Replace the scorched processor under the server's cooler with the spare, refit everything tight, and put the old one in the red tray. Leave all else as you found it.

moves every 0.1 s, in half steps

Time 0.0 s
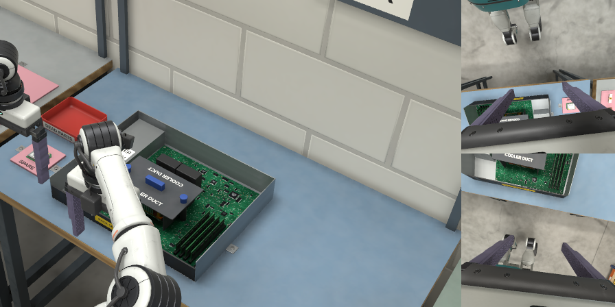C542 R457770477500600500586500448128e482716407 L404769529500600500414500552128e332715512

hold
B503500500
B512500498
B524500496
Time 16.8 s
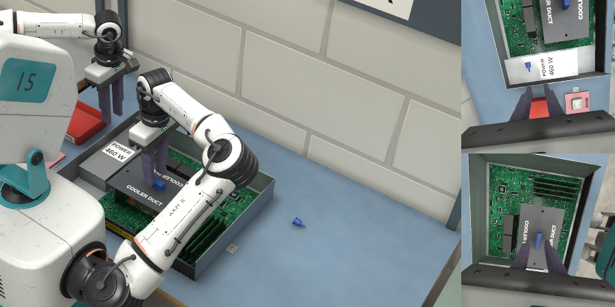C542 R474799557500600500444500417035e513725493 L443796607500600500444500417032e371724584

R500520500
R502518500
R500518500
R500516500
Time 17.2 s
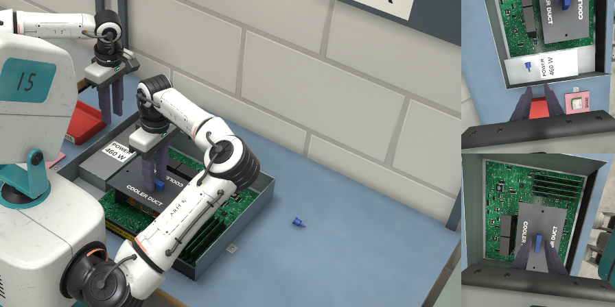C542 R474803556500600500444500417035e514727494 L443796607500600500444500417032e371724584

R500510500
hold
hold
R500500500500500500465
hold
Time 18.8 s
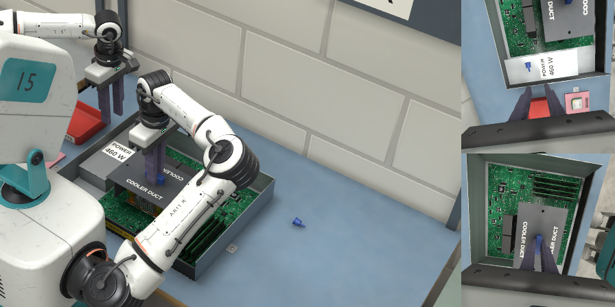C542 R474798556500600500444500417013e513725493 L443796607500600500444500417035e371724584

R500462500
R500462500e489482493
R503464497
R521468481
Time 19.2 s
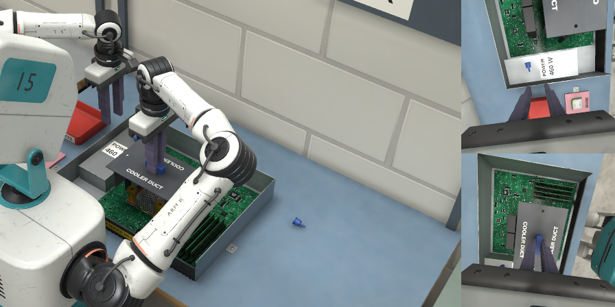C542 R474790556500600500444500417013e512722491 L442796607500600500444500417035e371724584

R542474463 L501500496500506500500
R559486447 L508500475500536500500
R567496439 L516502453500568500500
R571500434e544508425 L526504432500584500500
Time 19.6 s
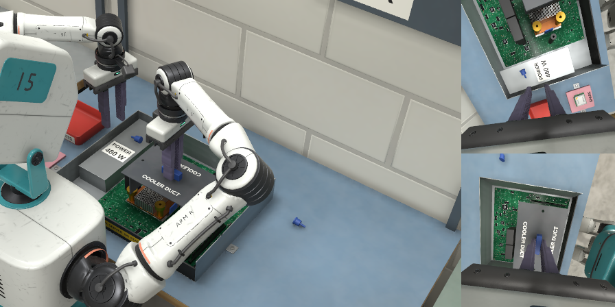C542 R486786545500600501444500417013e521723478 L444796601500600500424500435035e371725585

R573500434e540510424 L530504415500586500500
R572498436e538518425 L532504407500586500500
R572500436e533524426 L532504407500584500500
R570500435e528526425 L532506407500584500500
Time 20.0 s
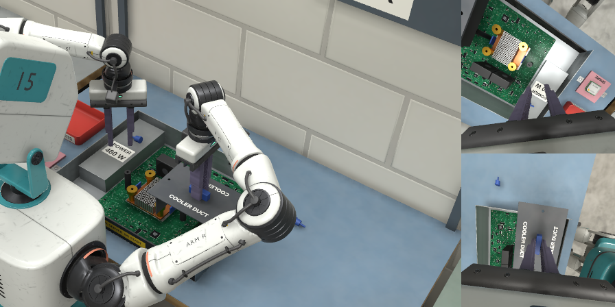C542 R502787531499600500444500417013e529727461 L451797582500600501400500496035e376725584

R570498435e523528425 L532504407498586500500
R570498435e519530426 L532504409498586500500
R572500436 L531508413500584500500
R572500436 L524516432500584500500e543512494
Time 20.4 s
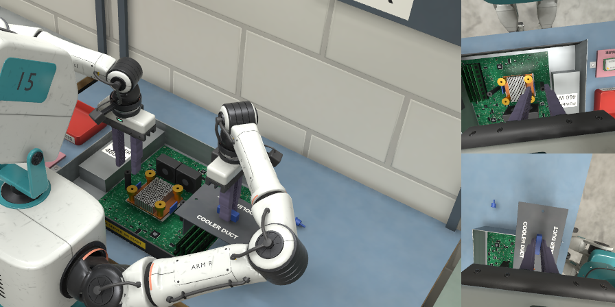C542 R518787516499600501444500417013e534734444 L458799561500600501419500559035e386726582

R570502435 L515524456498584500500e531520502
R567510439 L507526479498584500500e518528511
R561524446 L503524495500580500500e509530515
R540544465 L500516500500548500500
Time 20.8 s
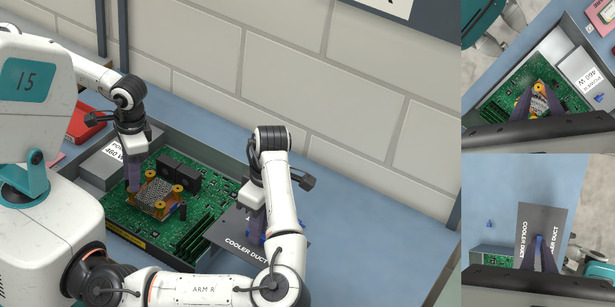C542 R533789502499600500444500417013e535743430 L460804555500600500470500595035e391731584

R516556486 L500506500500516500500
R503548497 L500500502500502500500
R500536500
R500530502
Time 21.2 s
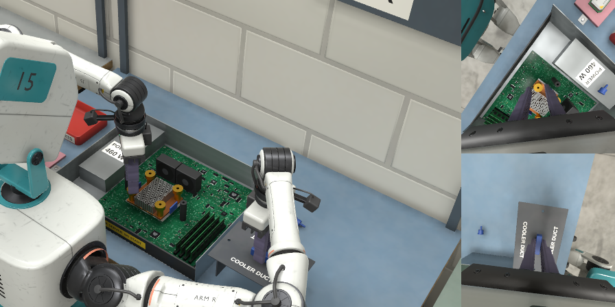C542 R535800500500600500444500417013e536749427 L460805555500600500477500597035e391732584

R500530502
R498528500
R500524500
R500518500
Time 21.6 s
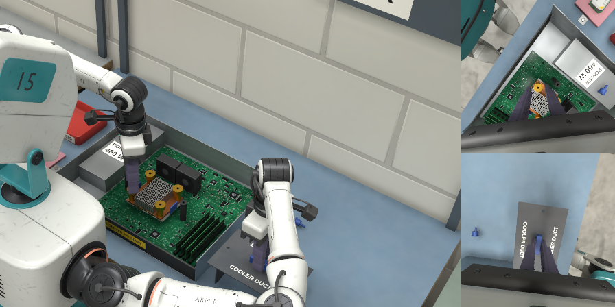C542 R535806501500600500444500417013e536751427 L460805555500600500477500597035e391732584

R500514500
R500506500
hold
hold
R500500500
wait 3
R500500500500500500521
hold
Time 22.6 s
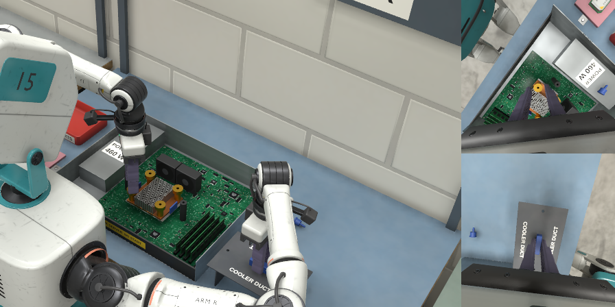C542 R535808501500600500444500417013e536752426 L460805555500600500477500597035e391732584

hold
hold
hold
hold
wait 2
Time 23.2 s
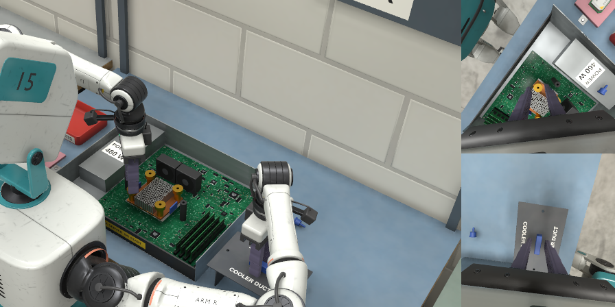C542 R535808501500600500444500417034e536752426 L460805555500600500477500597035e391732584

L500482500500506500500
L500468500500512500500
L500482500500514500500
L500506500500514500500
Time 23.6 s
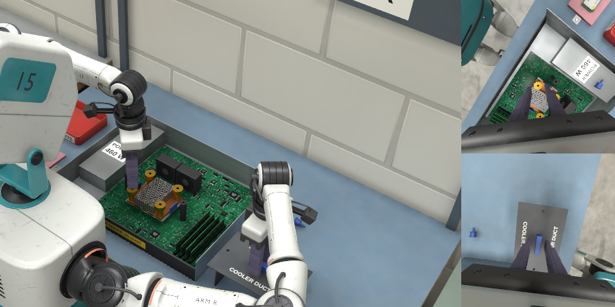C542 R535808500500600500444500417034e536752426 L460801555500600500484500599035e390731584

L500520500500514500500
L500522500500514500500
L500516500
hold
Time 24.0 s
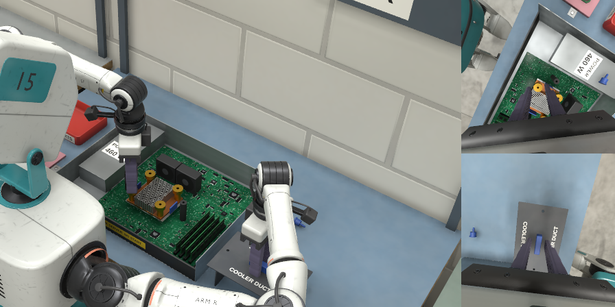C542 R535808501500600500444500417034e536752426 L460805555500600500493500600035e391734585

hold
hold
R500480500 L500512500500504500500
R500460500500494500500 L498522500500506500500
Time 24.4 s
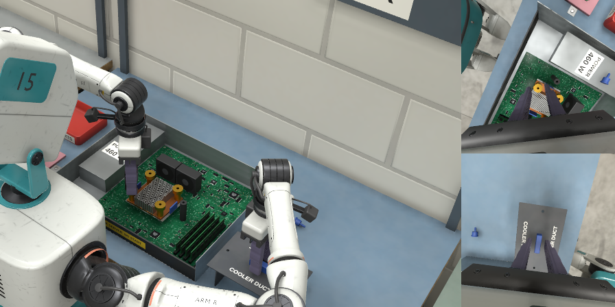C542 R535805501500600500445500417034e536751426 L460806555500600500495500600035e391734585

R499458506500464500500 L498524500
R499464512500434500500 L500518500
R496476522500422500500 L500510500
R494486531500420500500e502478532
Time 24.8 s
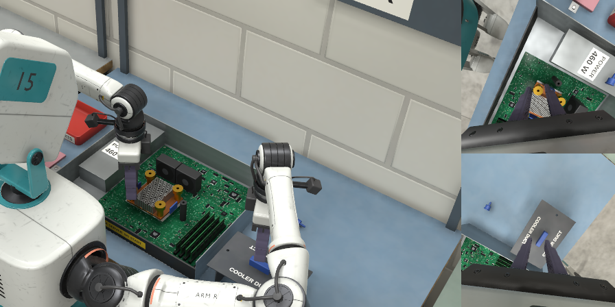C542 R534798504500600500491500400034e537748430 L460810555500600500495500600035e391736586

R492494537500418500500
R492496539500418500500
R492500539500418500500
R492500537500420500500
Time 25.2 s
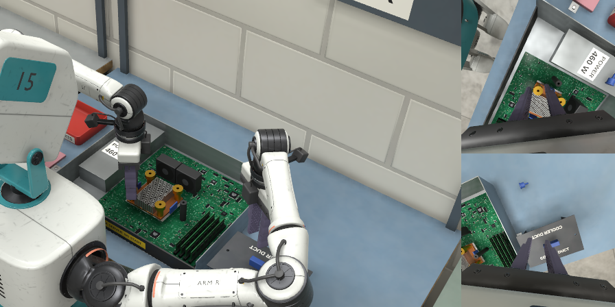C542 R533797513500600500551500414034e537745438 L460810555500600500495500600035e391736586

R493500533500420500500e500490531
R495500528500424500500e500492523
R498500516502454500500e501498513
R501502504502484500500
